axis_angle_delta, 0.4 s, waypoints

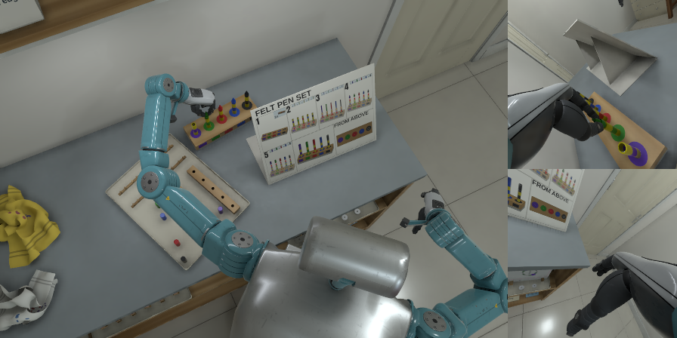R 463 -193 137, 0 1 -100, 100 0 0, 96, tips 15 -12 123, 21 106 124, 4 106 125. L 517 542 136, 3 -3 -100, -67 74 -4, 0, tips 15 -35 124, 17 -55 126, 6 -45 63. Base. Camera -74 121 1384, 35 15 -93, 40 -92 0

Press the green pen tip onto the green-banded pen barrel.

right position: 0.0 0.0 0.0
left position: 0.0 0.1 -1.3; rotation: 0.10 0.99 0.02 0.3; gripper: 0.0; thumb: 0.3 -0.9 -0.2; index: 0.1 0.8 -0.3; middle: 0.0 0.0 0.0
